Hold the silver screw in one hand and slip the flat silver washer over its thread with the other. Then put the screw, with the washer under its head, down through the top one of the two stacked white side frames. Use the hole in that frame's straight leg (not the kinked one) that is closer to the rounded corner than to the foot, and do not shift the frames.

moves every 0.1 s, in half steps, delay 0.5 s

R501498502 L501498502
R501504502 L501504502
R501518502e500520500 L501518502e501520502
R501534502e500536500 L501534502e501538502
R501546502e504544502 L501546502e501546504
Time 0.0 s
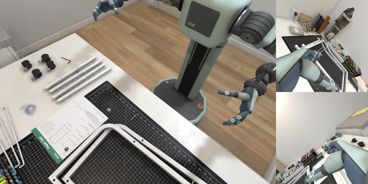C554 R469598427510507401401505490080t513490603i518589604m503590605r489590602e512621537 L575614318401513491487463592080t513510603i518411604m503411605r489410602e682617359

R501544502e504542502 L503544500e501544504
R501540502e501542502 L503542500e501542502
R501540502e500540500 L501540502e500540500
R501536502e500538500 L501536502e499538498
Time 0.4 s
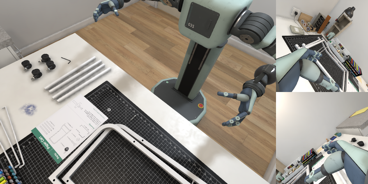C554 R469601427510507401401505490080t513490603i518589604m503590605r489590602e512623536 L575617318401513491487463592080t513510603i518411604m503411605r489410602e682619360

R501524502e494532500 L501524502e499528493
Re493516498 Le499512493
R503500500
hold
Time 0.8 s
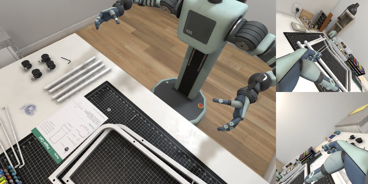C554 R469611427510507401401505490080t513490603i518589604m503590605r489590602e513633537 L575627318401513491487463592080t513510603i518411604m503411605r489410602e682629360

R503500503
hold
hold
Li499500500m500508500r500503501
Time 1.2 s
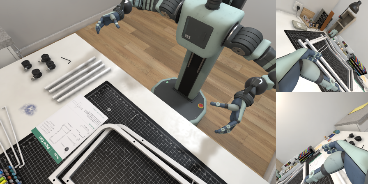C554 R469615427510507401401505490080t513490603i518589604m503590605r489590602e512639536 L575632317401513491487463592080t513510603i518411604m503411605r489410602e682635359

Li497500500m500529494r500520500
Li496500500m501547476r501549484
Li496500500m502543464r502552463
Lm502525466r502535457
hold
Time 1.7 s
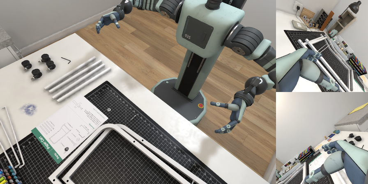C554 R469615427510507401401505490080t513490603i518589604m503590605r489590602e512639536 L575632318401513491487463592080t513510603i518411604m503411605r489410602e682634359

hold
Lm500500495r500500495
L497500503499502498500t500498501i500503501r500499496
L486502505497506497500t500495501i500506501
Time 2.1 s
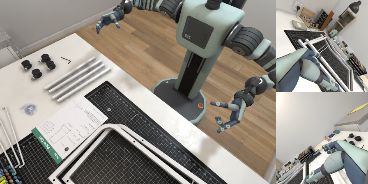C554 R469615427510507401401505490080t513490603i518589604m503590605r489590602e512639536 L575632318401513491487463592061t513510603i513412604m505462573r491465571e682634359

L471504509493510495500t500492500i500509497
L454508514489516491500t500490496i500510492
L438510517485522486500t500490494i500508489
L423514522483528483500i500507487
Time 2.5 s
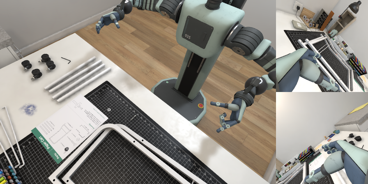C554 R469615427510507401401505490080t513490603i518589604m503590605r489590602e512639536 L575632318401513491487463592060t513511603i513412604m505463564r491467558e682634359

L410518525480532480500i500507492
L402520527477536477500i500509496
L393522530475538477500t498505491i501510499e377380448
L390524532476540479500t499501488i501505500
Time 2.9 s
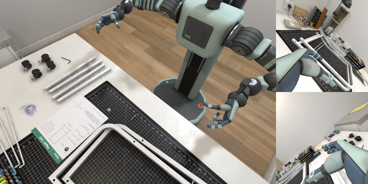C554 R469615427510507401401505490080t513490603i518589604m503590605r489590602e512639536 L567634320402519500494469595045t512502602i513425601m505463562r491466556e680629355

L390526535477540477500t500495490i501505500
L390524535476538476500t500492493i500502500
L390526535475538477500t501490496
L391528534475540477500t501492499
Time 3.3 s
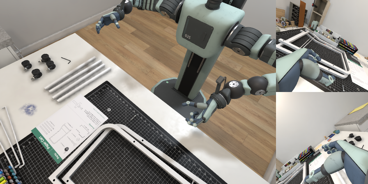C554 R469615427510507401401505490080t513490603i518589604m503590605r489590602e512639536 L547638325409536520515484598032t514493602i513435591m505463562r491466556e665601342

L393530532476540476500t500495500i501507498m500500499r500500499
L394532531476538476500t500501500i500501500m500501500r500501500
L397536531476536479500t500499500
L402536530477536480500t501498500i500498501m500500501
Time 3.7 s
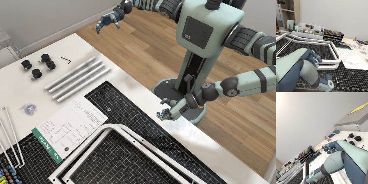C554 R469616427510507401401505490080t513490603i518589604m503590605r489590602e512639536 L523645333426556536541496591024t513489591i514441591m505463562r491466556e635585336

L407538528479534479500t500492498i501506497m500500499r500499498
L422538523481528482500t500499500i500499500m500499500r500499500
L438538520485520489500t500500501
L457536514492510497500t500501501m500500501r500500501
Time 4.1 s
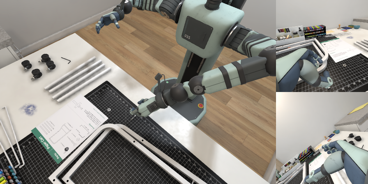C554 R469616427510507401401505490080t513490603i518589604m503590605r489590602e512639536 L499653340450575543567502575017t513484590i514444591m505464562r491466555e605582340

L473534508
L484526503
L494518502
L500510500500500500500
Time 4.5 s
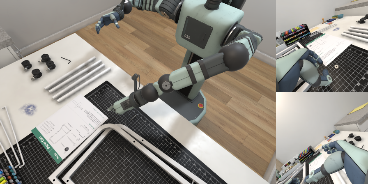C554 R469616427510507401401505490080t513490603i518589604m503590605r489590602e512639536 L480662345472587541583500556013t514479590i515444590m505463562r491466555e581589350

hold
L503498500
hold
hold
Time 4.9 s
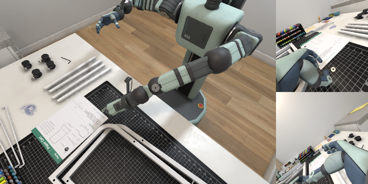C554 R469616427510507401401505490080t513490603i518589604m503590605r489590602e512639536 L474669347474588539584500554015t514480591i514441591m505464563r491466555e572597355

hold
L506496500
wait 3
L492520507
L482544513
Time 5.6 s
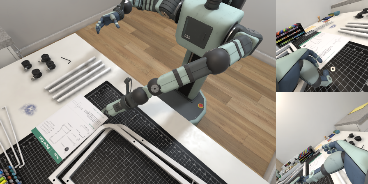C554 R469616427510507401401505490080t513490603i518589604m503590605r489590602e512639536 L474670347475588539584500554015t514480591i514441591m505464563r491466555e572598355

L480552517
L483544514
L492526507
L501508502
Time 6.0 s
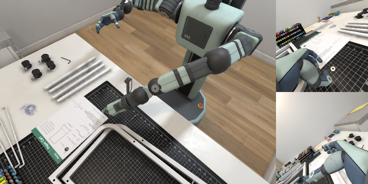C554 R469615427510507401401505490080t513490603i518589604m503590605r489590602e512639536 L474671347475588539584500554015t514480591i514441591m505464563r491466555e571600355

hold
hold
L501502502
L501506502
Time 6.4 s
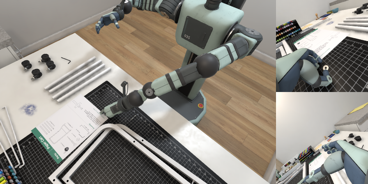C554 R469616427510507401401505490080t513490603i518589604m503590605r489590602e512639536 L470681350475588540585500553015t514480591i514441591m505464563r491466555e567607358

hold
hold
Lt500497500i500503500
L503500500t500495500i500504500
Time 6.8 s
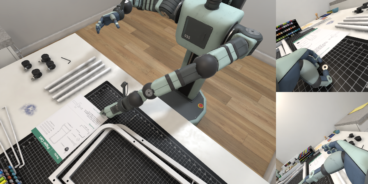C554 R469616427510507401401505490080t513490603i518589604m503590605r489590602e512639536 L470681350475588539584500554015t514480591i514441591m505464563r491466555e567608359

Li500504500
Li501505500
Li501505500
hold
Lt499498500i500505500
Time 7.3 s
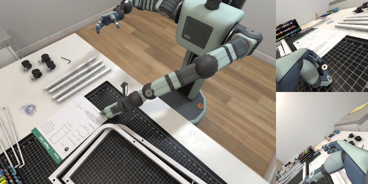C554 R469616427510507401401505490080t513490603i518589604m503590605r489590602e512639536 L470682350475588539584500554012t515478590i514443591m505464563r491466555e567609359

Lt500497500i500505500
hold
Lt500501500i500501500
Ri499500500m500494500r500499500 Lt500498499i501503498m500500498r500500499
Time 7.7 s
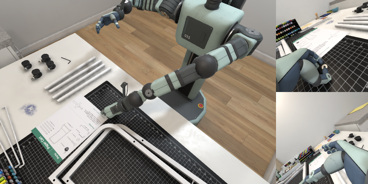C554 R469616427510507401401505490080t513490603i518589604m503590605r489590602e512639536 L470682350475588539584500554006t515475590i515448591m505464563r491466555e567609359

Ri497500500m500472495r500483501 Lt500497498m500500497r500500497
Ri496500500m501453477r501456489 Lt500496498i501504498
Ri496500500m502456463r502446464 Lm500500497
Rm502474466r502462455 Lt500496499m500500497r500500498
Rr501486464 Li500505498r500500498
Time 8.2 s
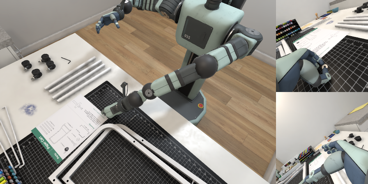C554 R469616427510507401401505490080t513490603i518589604m503590605r489590602e512639536 L470682350475588539584500554004t515474591i515451592m505464562r491466555e567609359

Rm500498493 Lm500500497r500500498
Rm500499495
Rt500501501i500498501m500500496r500500498 L503498500m500500498r500499498
R505500493502498506500t500505501i500495501 L503494500
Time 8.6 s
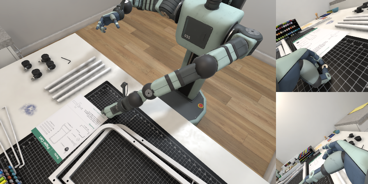C554 R469616427510507401401505490065t513490603i514589604m504545586r490548592e512639536 L470682350475588539584500554004t515474590i516451592m505464559r491466553e567609359

R508502488504494510500t500508501i500491501 L503490500i501504498m500499499
R510504481505492514500t500511501i500490500 L503482500t500497499i501503499m500499500
R513506475506490519500t500510501i500490500 L504478502m500500501r500500501
R515510471508486525500t500507500i500490500 L503474500m500500502
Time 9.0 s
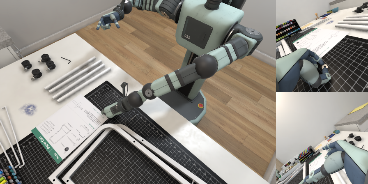C554 R469616427510507401401505490060t513489603i513588604m505537565r491534556e512639536 L470682350475588539584500554004t515474590i515451592m505464556r491466551e567609359

R518512466509484529500t500506499i500489500 L503472497i500503498
R520512459511482533500t500507499i500489500 L508466493
R523512453512480538500t500509500i500489500 L514456485500502500500
R525514449514478541500t500509500i500495500 L523450472500504500500
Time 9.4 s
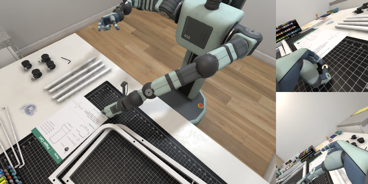C554 R470616425514510401401499486049t513496605i513579606m505537563r491534555e511639536 L470680350475588539584500554005t515475591i515451592m505463555r491465549e567608359

R526518445515476545500t500510500i500496500 L531450460500506500500
R528518441515474548500t500501499i500496499 L539456447500506500500
R530518440515474548500t501513498i502483496m500500498r500500498 L545466439500506500500
R530520440515474548500t500501500i499500500m501500500r501500500 L547472435501506502500
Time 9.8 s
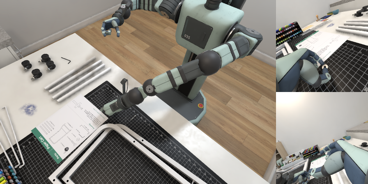C554 R474620417522521405406479474032t513506605i513566605m505537563r491534555e506636534 L470674350475588539584500554005t515475591i515451592m505463556r491465550e568603358

R531520441517474546500t499502500i499502500m500500501 L550480435501506502500
R532520440517474546500t499499501i498508502m500500501r500500501 L550486432500506500500
R532522440515474548500 L548492434500506500500
R531522441515474548500t500501500 L548498434500506500500
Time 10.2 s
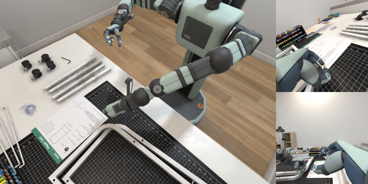C554 R479624405529539413424454454019t513516605i513559605m505537562r491534555e496623528 L476664341476588540586500551005t515475591i515451592m505463556r491465550e574596353

R532522443515474545500i500501500 L550502432500504500500
R534522441517474546500 L551506434500504500500
R534522441515474548500 L547512438500506500500
R534524441515474548500 L542516445
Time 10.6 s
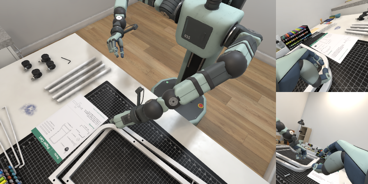C554 R485630393527560425454439435015t513519604i513557605m505537563r492534555e486600513 L486660327478588542588500547005t515475591i515451592m505463556r491465550e582595347

R532528443515474548500 L534520454
R534528444515474548500 L528522468
R532528445517474546500 L523524477
R531530447515474545500 L514520488
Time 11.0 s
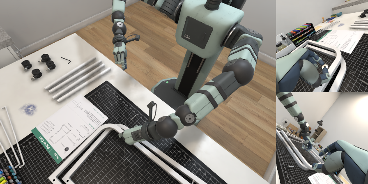C554 R491636380516576437491438422015t513520605i512559605m505537562r491534555e482588494 L497660312479588542590500543005t515475591i515451592m505463556r491465550e587599342

R530530450513476545500 L507516496
R527530455513478542500
R525528459513480539500 L503500503
R524528466512482535500e536498434
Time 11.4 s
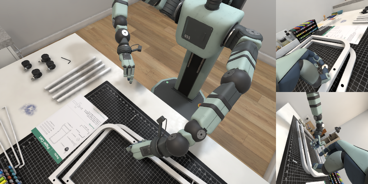C554 R497642367497586448529451418015t513520604i512559605m505537562r491534555e485578473 L504665302480588543591500542005t515475591i515451592m505463556r491465550e589608340

R519526470511484530500
R516526473508486525500
R514526477505490517500
R513530481502494509500
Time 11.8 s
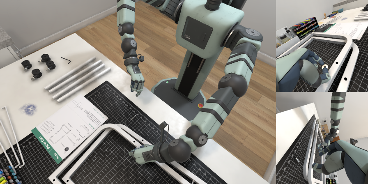C554 R502650355475586457559478422015t513520604i512559605m505537562r491534555e495572450 L506668299480588543591500542005t515475591i515451592m505463556r491465550e588613339

R510530484500498503500
R506526489
R505520496
hold
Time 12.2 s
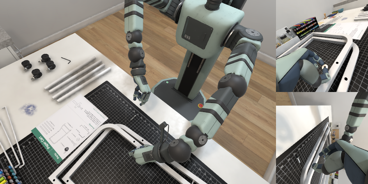C554 R505655349462583459570496429015t513520604i512559605m505537562r491534555e501572441 L506669299480588543591500542005t515475591i515451592m505463556r491465550e588613340

R500502503
hold
hold
hold
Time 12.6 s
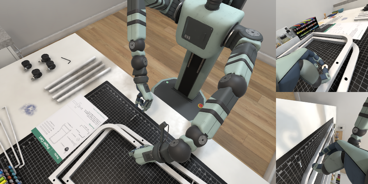C554 R507662345460582459572500430015t513520604i512559605m505537562r491534555e503577435 L506669299480588543591500542005t515475591i515451592m505463556r491465550e588613340

hold
R501498504 L501498507
R501496504 L501498510
R501496504 L502496509
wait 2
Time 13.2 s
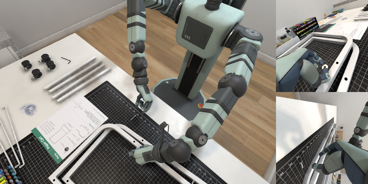C554 R507663345460582459572500430015t513520604i512559605m505537562r491534555e502578434 L506669299480588543591500542005t515475591i515451592m505463556r491465550e588613340

R496508501
R491518502
R487528503
R486534505500502500500
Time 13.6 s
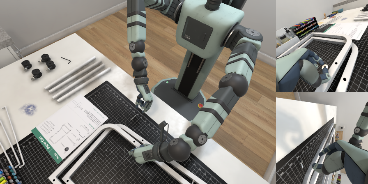C554 R507663345460582459572500430015t513520604i512559605m505537562r491534555e502577434 L505669300480588543591500542005t515475591i515451592m505463556r491465550e588612339

R486538505
R487536503
R491528502
R496518501
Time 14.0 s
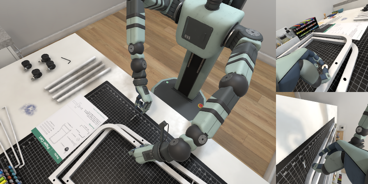C554 R506666345460582459572500430015t513520604i512559605m505537562r491534555e502579434 L505668300480588543591500542005t515475591i515451592m505463556r491465550e589612339

R497508503
R500502503
hold
hold
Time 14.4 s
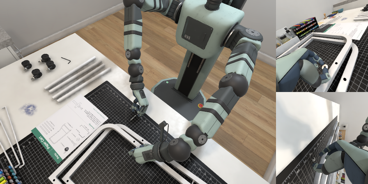C554 R503674345460582459571500430015t513520604i512559605m505537562r491534555e500584432 L505669300480588543591500542005t515475591i515451592m505463556r491465550e589612339

R500502497
R500504494
R500504494
R500504497
R501504502
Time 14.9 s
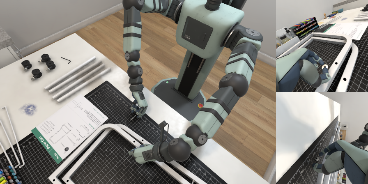C554 R502676345460582459571500430015t513520604i512559605m505537562r491534555e499586431 L505668300480588543591500542005t515475591i515451592m505463556r491465550e589612339

R500502503
R500502503
hold
hold
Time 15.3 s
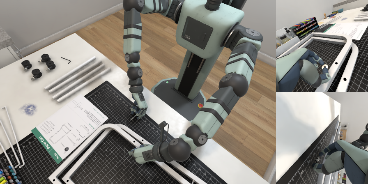C554 R502677344460582459571500430015t513520604i512559605m505537562r491534555e500588430 L505668300480588543591500542005t515475591i515451592m505463556r491465550e589612339

Rt501503500i500496500
Rt500505500i500494500
hold
Rt501505500i501493500
Rt501504500i501493500
Rt501504500i501493499
Rt500504500i501491499
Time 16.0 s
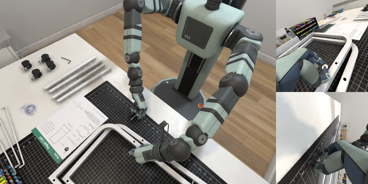C554 R502678344460582459571500430015t512520604i512559605m505537562r491534555e500588430 L506668300480588543591500542005t515475591i515451592m505463556r491465550e588612339

Rt500504500i501492499
Rt501502499i501495498
Rt501509497i502489496m500500498r500500499
Rt502515494i503484493m500500497r500500497
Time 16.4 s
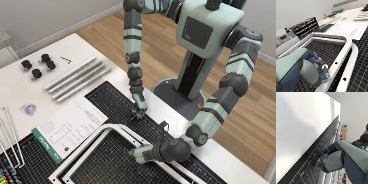C554 R502677344460582459571500430006t512526604i513553606m505537562r491534555e500588430 L506668300480588543591500542005t515475591i515451592m505463556r491465550e588612339

Rt502517494i503483493
Rt502517494i503483493m500500497
Rm500500497r500500498
Rr500500498
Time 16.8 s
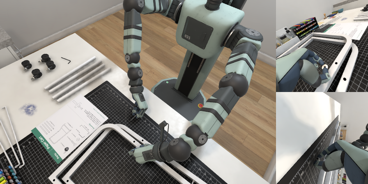C554 R503677344460582459571500430003t512527605i513550606m505537562r491534555e499588430 L506668300480588543591500542005t515475591i515451592m505463556r491465550e588612339

Rt502516494m500500497r500500498
hold
R498500504m500500498r500500498
R500494503m500500498
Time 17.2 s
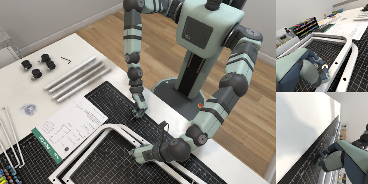C554 R502677344460582459571500430001t513529604i513549606m505537559r491534552e499588430 L506668300480588543591500542005t515475591i515451592m505463556r491465550e588612339

R500488503
R501480502t501511497i502488496m500500498r500501498
R500474503t501506498i501492497m500501498e497492508
R501470502
R500470500499504496500t501507498r500501499
R499470498501510489500r500501500
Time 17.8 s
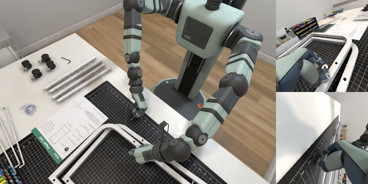C554 R502677344460582459571500430001t513529604i513549606m505537555r492534549e500588430 L505669300480588543591500542005t515475591i515451592m505463556r491465550e588612339

R497470497500518482500
R497470497499524474500
R496468495499528469500
R494464490499532466500
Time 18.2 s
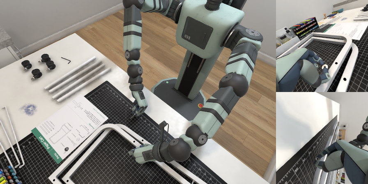C554 R502672344460582459571500430003t513528604i513548605m505538553r491535547e499585432 L505668300480588543591500542005t515475591i515451592m505463556r491465550e589612339

R494462487500534463500
R494464484500536460500
R491466481500536460500
R490468477498536462500
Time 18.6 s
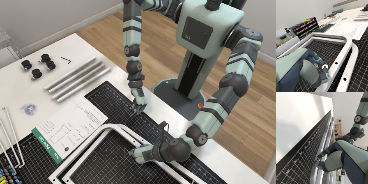C554 R502666343466587464561491421003t513527604i513548605m505538553r491536547e498583434 L505668300480588543591500542005t515475591i515451592m505463556r491465550e589612339

R490472474498536462500
R491478471500536460500 Lt500496498i500502499m500500501r500500501
R491482468500536460500
R491486468500536460500
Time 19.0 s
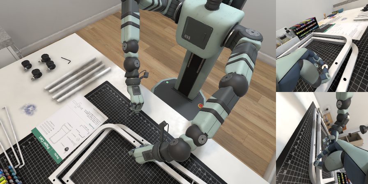C554 R501659340483594470534477409003t513527604i513548605m505538553r491536547e496583437 L505668300480588543591500542005t515475591i515451592m505463556r491465550e589612339

R492490467498536462500t502509497i501494498m500500501
R494496466500536463500
R494500466501536462500
R495504467498536462500
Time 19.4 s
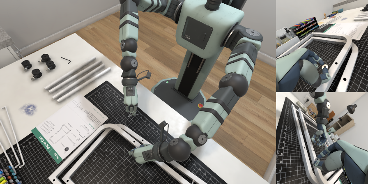C554 R500653334504596472500472404003t513527604i513548605m505538553r491536547e495586436 L505668300480588543591500542005t515475591i515451592m505463557r491465550e589612339

R496506469498534464500
R499506472499532466500
R502506477501528470500t500507498i501491497
R503508482499524474500
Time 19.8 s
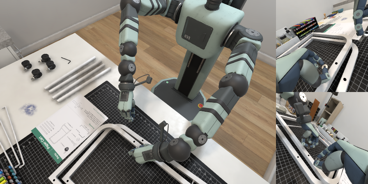C554 R498651326524592468466477409003t513528604i513549605m506538553r491536547e497591432 L505668300480588543591500542005t515474590i515451592m505463557r491465551e589612339

R504512480500518482500
R509514476499510490500
R511516477499504496500
R511512482
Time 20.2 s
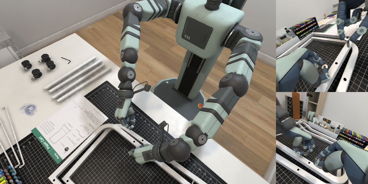C554 R498652318539583459439490421002t514529604i513549605m506538554r491536547e499598426 L505669300480588543591500542005t515474590i515451592m505463557r491465551e589612339

R509508492
hold
hold
hold
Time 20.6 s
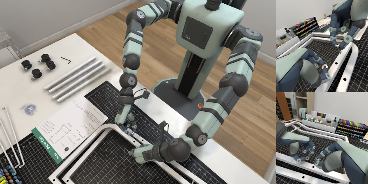C554 R499655312545577454428500430002t513528604i513549605m506538554r491536547e503603421 L505668300480588543591500542005t515474590i515451592m505463557r491465551e589612339

hold
Ri501492498
Rt500506498i501493498m500499500
Rt500505499m500499501r500500501
